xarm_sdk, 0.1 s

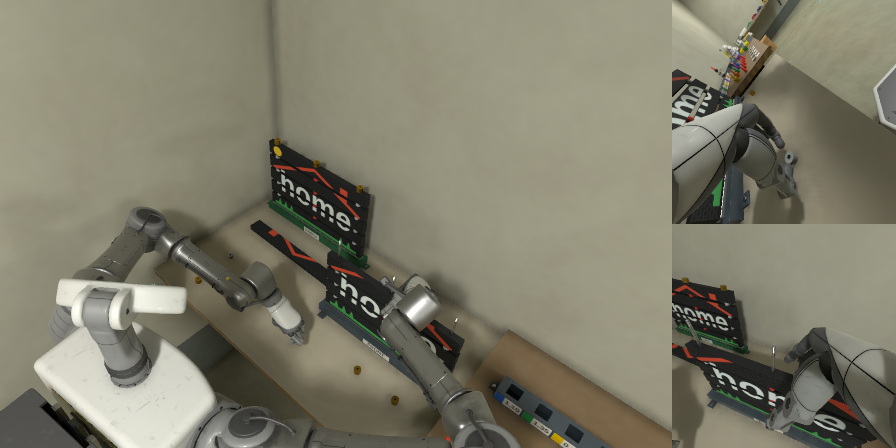R 631 -237 289, 5 49 -87, 100 -8 1, 57, tips 10 1 134, 16 102 137, 7 47 80, -11 44 71. L 519 22 23, 20 -3 -98, 15 99 1, 16, tips 16 -28 122, 17 -73 124, 7 -47 80, -11 -43 71. Base. Camera -131 -519 1270, 62 39 -68, 56 -83 4
right.set_servo_cartesian([631.0, -236.9, 289.2, 179.5, -29.3, 85.5])
right.set_gripper_position(470)
right.move_thumb(10.4, 0.8, 134.2)
right.move_index(16.3, 101.6, 137.2)
right.move_middle(6.6, 47.2, 80.4)
right.move_ring(-10.9, 43.5, 71.5)
left.set_servo_cartesian([519.5, 21.8, 23.2, 179.7, 11.8, 171.2])
left.set_gripper_position(128)
left.move_thumb(16.0, -28.3, 122.0)
left.move_index(17.4, -73.0, 123.9)
left.move_middle(6.8, -47.2, 79.7)
left.move_ring(-10.9, -43.5, 71.2)
base.move(0.0, 0.0, 0.0)

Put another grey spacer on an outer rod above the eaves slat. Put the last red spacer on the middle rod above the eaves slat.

right.set_servo_cartesian([586.6, -224.2, 295.5, 179.8, -29.8, 89.8])
right.set_gripper_position(384)
right.move_thumb(12.4, 10.8, 130.2)
right.move_index(16.3, 97.6, 135.2)
right.move_middle(7.0, 47.1, 80.1)
right.move_ring(-10.9, 43.2, 70.8)
left.set_servo_cartesian([525.5, 44.5, 37.6, 177.4, 9.7, 165.3])
left.set_gripper_position(131)
left.move_thumb(15.5, -27.9, 122.0)
left.move_index(17.1, -72.9, 123.9)
left.move_middle(6.7, -47.3, 79.9)
left.move_ring(-10.9, -43.7, 71.6)
base.move(0.0, 0.1, 0.0)
